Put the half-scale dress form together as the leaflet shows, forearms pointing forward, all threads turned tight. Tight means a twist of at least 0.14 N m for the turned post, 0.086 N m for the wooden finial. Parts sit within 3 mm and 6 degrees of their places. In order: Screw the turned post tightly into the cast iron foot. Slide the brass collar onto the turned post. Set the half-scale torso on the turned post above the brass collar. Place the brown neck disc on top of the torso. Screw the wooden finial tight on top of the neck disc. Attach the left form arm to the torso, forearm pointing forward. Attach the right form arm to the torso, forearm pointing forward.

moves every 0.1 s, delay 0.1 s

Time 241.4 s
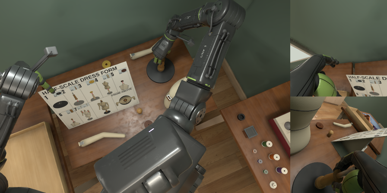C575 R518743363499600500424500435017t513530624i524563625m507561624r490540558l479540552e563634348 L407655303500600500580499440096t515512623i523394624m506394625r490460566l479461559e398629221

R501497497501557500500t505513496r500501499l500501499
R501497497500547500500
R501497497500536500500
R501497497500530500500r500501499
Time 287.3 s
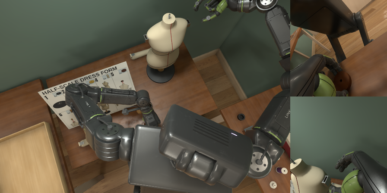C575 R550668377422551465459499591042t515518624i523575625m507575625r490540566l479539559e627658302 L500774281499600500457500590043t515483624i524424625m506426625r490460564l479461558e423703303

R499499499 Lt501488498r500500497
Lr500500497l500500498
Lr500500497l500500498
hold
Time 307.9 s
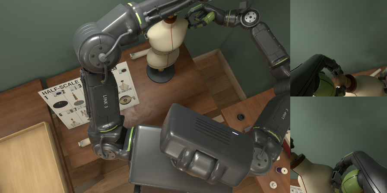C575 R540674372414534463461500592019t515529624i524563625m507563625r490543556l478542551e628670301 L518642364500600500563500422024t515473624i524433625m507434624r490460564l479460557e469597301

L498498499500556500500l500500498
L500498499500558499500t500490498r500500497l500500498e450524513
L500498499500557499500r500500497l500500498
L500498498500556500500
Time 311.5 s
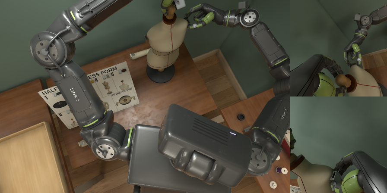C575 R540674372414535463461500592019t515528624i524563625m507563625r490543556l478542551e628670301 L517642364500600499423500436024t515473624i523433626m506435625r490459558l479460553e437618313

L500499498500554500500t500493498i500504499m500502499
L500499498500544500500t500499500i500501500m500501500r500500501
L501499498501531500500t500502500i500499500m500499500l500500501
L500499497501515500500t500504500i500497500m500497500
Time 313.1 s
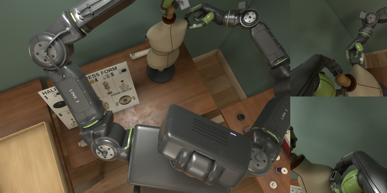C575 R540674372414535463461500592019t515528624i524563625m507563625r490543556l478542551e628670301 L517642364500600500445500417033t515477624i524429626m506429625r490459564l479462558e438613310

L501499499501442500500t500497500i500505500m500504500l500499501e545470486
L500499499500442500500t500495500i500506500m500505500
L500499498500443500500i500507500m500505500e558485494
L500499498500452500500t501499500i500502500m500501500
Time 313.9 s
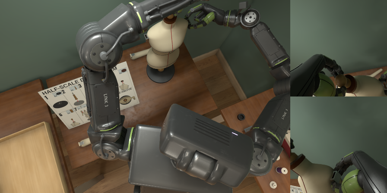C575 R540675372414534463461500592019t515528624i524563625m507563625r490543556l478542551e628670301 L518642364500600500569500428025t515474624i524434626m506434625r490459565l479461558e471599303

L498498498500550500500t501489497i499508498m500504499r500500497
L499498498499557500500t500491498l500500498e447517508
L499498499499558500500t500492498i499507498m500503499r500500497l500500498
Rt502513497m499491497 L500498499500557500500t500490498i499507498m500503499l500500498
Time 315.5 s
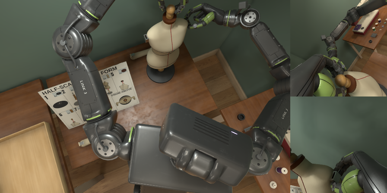C575 R540674372414534463461500592019t516528625i524562625m506562626r490543556l478542551e628670301 L517642364500600500400500493027t514475624i524433626m506433625r490459557l478459551e443626320

L500500499501444499500t500501500
L500499500501444500500
L501499499501444500500t500499500e517466479
L501499499501444500500i500498500m500499500r500500501l501500501
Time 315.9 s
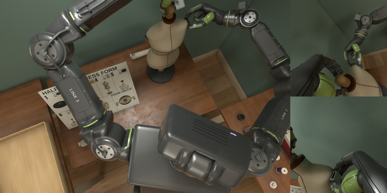C575 R540674372414535464461500592019t516528625i523562625m506562626r490543556l478542551e628670301 L517642364500600499438499422033t515478624i524430626m506430625r490459557l478459552e438614310

Rt500514496m500492496 L500499499500443500500i500499500r500501504l501501504e541468484
L500499499500442499500t500495500i500506499m500504500r500501509l501502508
L500499499501442500500e557482492
L500500499501447500500t500496500i500506500m500504500
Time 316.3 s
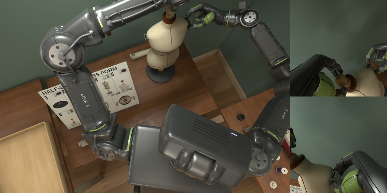C575 R540674372414535463461500592019t515528625i523562625m507562625r490543556l478542551e628670301 L517642364501600499518499402030t515476624i524430626m506430625r490460562l479460556e454601303

L500500498500459500500t501499500i499500500m500499500
L499500498500479500500t502494499i499502500m500501500r500500499l500500499
L498500499500504500500t502490498i499504499m500503499r500500497l500500497
L497499499499528500500t502489497i499506498m500505498l501500497e475499499
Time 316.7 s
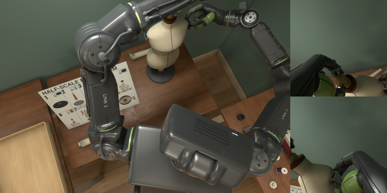C575 R540674372414534463461500592019t515528624i523562625m507562625r490543556l478542551e628670301 L518642364501600500570500429026t514474624i524432626m506433625r490460566l479461560e471599303

L497499498499546500500t501490497r500500497l501499497
L499499498500555500500t500489497i499508498m500505498r500500497l501499497
L499498499500557500500m500505499r500500497e449522511
L500498499500558500500t500491498i499506499m500504499r500500497l500500498
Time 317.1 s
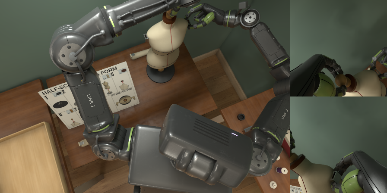C575 R540674372414535464461500592019t515528624i523562625m507562625r490543556l478542551e628670301 L517642363500600499518499402024t515472624i524433625m506434624r490460562l479460556e454601303

L500498499500556500500t500490498i499507499r500499497l500500498
L499498499500555500500t500489498l500500498e476534519
L499498498500555499500r500499498l500499498
L500498498500555500500
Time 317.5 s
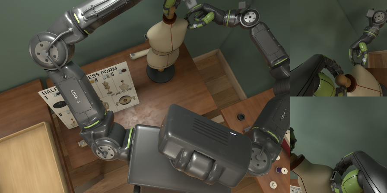C575 R540674372414535463461500592019t515528624i523562625m507562625r490543556l478542551e628670301 L517642364500600499437499422024t515473624i524433626m506434625r490459558l479460553e438614310

L500499499500557500500e518527526
L501499498500555500500i499507498r499499499l500499499
L501499498500544500500
L500499497500527500500t500493498i499505499m500503499r500499499
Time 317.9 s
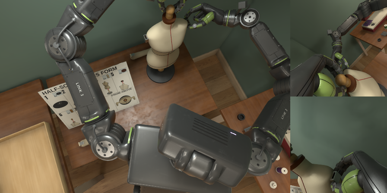C575 R539674372414535463461500592019t515528624i523562625m507562625r490543556l478542551e628670301 L517642364500600500400500493024t515473624i524433626m506434625r490459557l478459552e443626321

L500499497501500500500t500498500i500501500m500501500r501500500l500501500
L499499498501476500500t501502500i500498500m500498500r501501501l500501501e482492490
L497498498500457500500t501503500i500496500m500496500r500501501
L498499498500446500500t501504500i500495500m500495500
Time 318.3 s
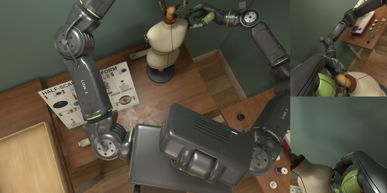C575 R540674372414534463461500592019t515528624i523562625m507562625r490543556l478542551e628670301 L518642364500600500400500500026t514474625i524432626m506433625r491458557l478459551e445626321

L500499499501444500500e485473476
L501499499501445500500m500499500r500500501
L501499499501444500500r500500502l501502503
L501499499501444500500i500501500r500501506l501501505e525465480
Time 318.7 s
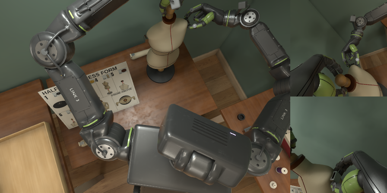C575 R539674372414535463461500592019t515528624i523562625m507562625r490543556l478542551e628670301 L517642364500600500431500427034t514478625i524427626m506429625r490459557l478459552e437615311

L500499499500444499500
L500499499500443499500t501494500i500507500m500505500r500500506l500500505e547471486
L500499500501441500500i500507500
L500499499501443501500t500494500i500507499m500505500
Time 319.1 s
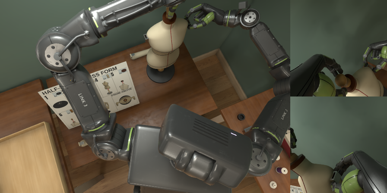C575 R540674372414535463461500592019t515528624i523562625m507562625r490543556l478542551e628670301 L517642364501600499509499400032t515477625i524430626m506430625r490460564l479461558e451601303

L500500498500454500500t500498499i499503499m500501500e550496499
L500500498500467500500t501493498i499504499m500501499r500500499l501500499
L499499498500483500500t502489497i499506498m500503498r500500497l501500497
L498499498500494500500t502487497i499507498m500504498
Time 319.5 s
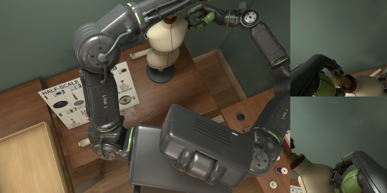C575 R540674372414534463461500592019t515528624i523562625m507562625r490543556l478542551e628670301 L518642364501600500571500429026t514474624i524434626m506434625r490459566l479461559e472598302

Lr500500497l501500497
Lr499500497
Ll500500498
Lr500500497l500500498
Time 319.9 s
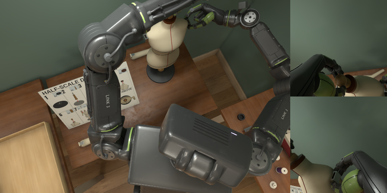C575 R540674372414535463461500592019t515528624i523562625m507562625r490543556l478542551e628670301 L517642364500600500575500433024t515473624i524434626m506434624r490460562l480461556e473598302

hold
L499498499r500499497l500499498
hold
hold
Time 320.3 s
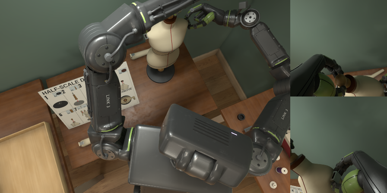C575 R540674372414534463461500592019t515528624i523562625m507562625r490543556l478542551e628670301 L517642364500600500574500433024t515473624i524434626m506434624r490460559l479460553e474598302

L499498499500512500500r500499498l500499498
L499498499500527500500
L498498499500541500500e459502501
L497498498500552500500r499499499l500499500
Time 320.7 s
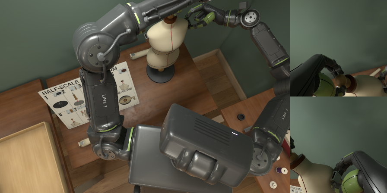C575 R540674372413534463461500592019t515528624i523562625m507562625r490543556l478542551e628670301 L518642364500600500560500420024t515473624i524434626m506434624r490458556l478459551e468598302

L498498498500556500500e446518509
L499498499500558500500
Rt502514496i500496499 L499498499500557500500e461531517
L499498499499555500500
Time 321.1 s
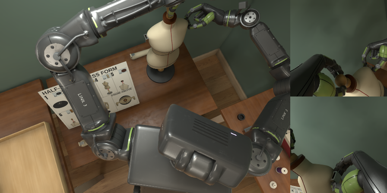C575 R540674372414535464461500592019t515528624i523562625m507562625r490543556l478542551e628670301 L517642364500600500483500401024t515473624i524434626m506434624r490458556l478458551e446605305

L500498498500554500500
L500498498500555500500e497533524
L500498498500557500500
L500498498500557500500
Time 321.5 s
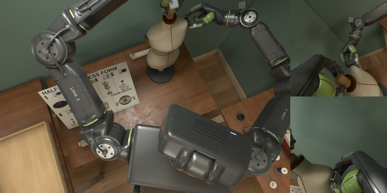C575 R540674372414535463461500592019t516528624i524562625m507562625r490543556l478542551e628670301 L517642364500600500416500446024t515473624i524434626m506434624r489458556l478458551e437620314

L500498498500548500500e532515520
L501498498500535500500t501490498r500499500
L501498497501511500500t501496499i500503499m500501499
L500498497501486500500t500501500i500499500m500499500r500501500
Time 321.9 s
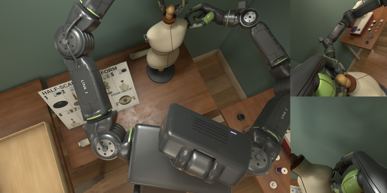C575 R540674372414534463461500592019t516528624i524563625m507562625r490543556l478542551e628670301 L517642364500600500401500513024t515473624i524434626m506434624r490457556l478458551e448627323

L497498498500464501500t500503500i500497500m500497500r500501500e476489486
L497498498500450500500t500504500i500496500m500496500
L499498498501444500500e480475475
L501499499501444500500i500498500
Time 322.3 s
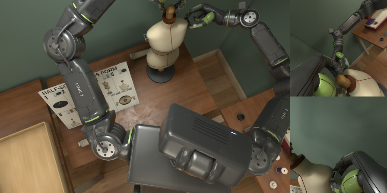C575 R540674372414535463461500592019t516528624i524563625m507562625r490543556l478542551e628670301 L517642364500600500405500469030t515476624i524431626m506431625r490458556l478458551e440623317

L502500499500445499500r500500503l501502502e506467477
L502500499500444499500m500500501r500501504l500501503
L500499499501444500500r500502507l500501504
L500499499501443500500t500498500i499502500r500501505l501502507e544469485
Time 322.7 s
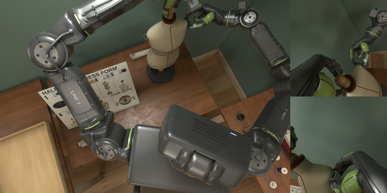C575 R540674372414535463461500592019t516528624i524563625m507562625r490543556l478542551e628670301 L517642364500600499459499409034t515478624i524429626m506429625r490458559l478459553e441609307

L500499499500442500500t500495500i499506500m500505500r500500505
L500499499500441500500t500495500r500500503e560484493
L500500498500449500500t500495500i500506500m500505500
L500499498500462500500t501497499i500502499m500501499
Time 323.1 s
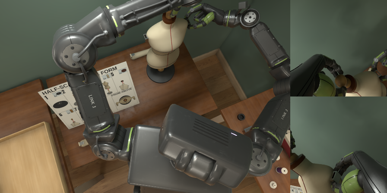C575 R540674372414534463461500592019t516528624i524563625m507562625r490543556l478542551e628670301 L517642364501600500543499410027t514475625i524433626m506433625r490460565l479461560e462598302

L499499498500484500500t502493498i500503499m500502499r500500499l500499498
L499499498500510500500t502488497i499505498m500503498r500500497l501500497
L497499499500532500500m500504498l501500497e469500499
L497498498499548500500i499507498m500505498r500500497l501500497
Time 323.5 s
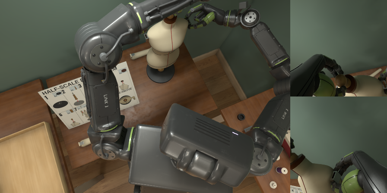C575 R540675372414534463461500592019t516528624i524563625m507562625r490543556l478542551e628670301 L518642364500600500565500424025t515473624i524433626m506434625r490460564l479461558e469598302

L499498498499556500500r500500497e447514507
L500498499500558499500m500504499l500500498
L500498499500557499500r500500497l500500498
L499498499500555500500e467533519
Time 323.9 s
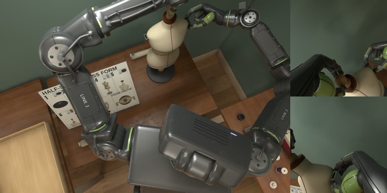C575 R540674372414535464461500592019t515528624i524563625m507562625r490543556l478542551e628670301 L517642364500600499491499400024t515473624i524434625m506434625r490460561l479461555e448603304

L499498498500555500500r500499497l500499498
L500498498500555500500
L500498498500556500500e506531525
L500498498500557500500r500499499l500499499
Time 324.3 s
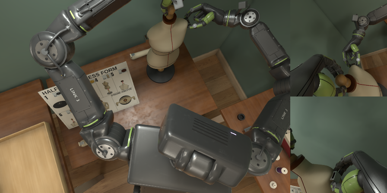C575 R540674372414535463461500592019t516528624i524563625m507562625r490543556l478542551e628670301 L517642364500600499421499439024t515473624i524434625m506434625r490459558l479460553e437618313

L501498498500553500500
L501498498500541499500
L501498497501522500500t500494498i499504499m500502499e519503507
L499498497501496500500t500499500i500501500m500501500
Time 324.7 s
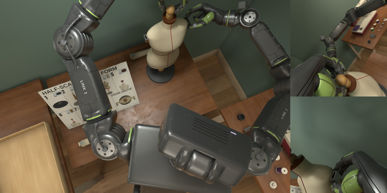C575 R540674372414535463461500592019t516528624i524563625m507562625r490543556l478542551e628670301 L517642364501600499400501510024t515473624i524434625m506434625r490459557l478459552e447627323

L498498497500472501500t500502500i500498500m500498500
L498498498500454500500t501504500i500496500m500496500e473485482
L499499499501446500500t501503500
L499499499501444500500e488471475
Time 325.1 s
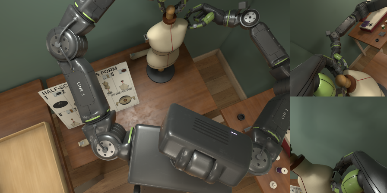C575 R540674372414535463461500592019t516528624i524563625m507562625r490543556l478542551e628670301 L517642364500600500403500477029t515476624i524431625m506432625r490459557l478459552e441623318

L501499499500445500500m500499500r500501502l500501501
L502499499500445499500m500499500r500500504l500500503e515465477
L501500499501444500500r500501503l500501503
L500499499501443500500r499499504
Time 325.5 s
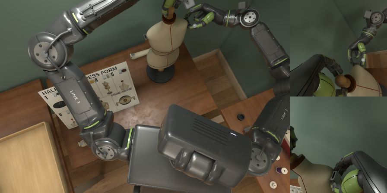C575 R540674372414535463461500592019t516528624i524563625m507562625r490543556l478542551e628670301 L517642364500600499452499412033t515478624i524429625m506430625r490459559l478460553e440610307

L500499499501442500500t500495500i500505500m500504500r500501506l501501505e550473487
L500499499500441500500l501501505
L500499499500445500500t500495500i500505500m500505500
Ri499495498m499493497 L501499498500457500500t500500499i500501500m500502500e547498500
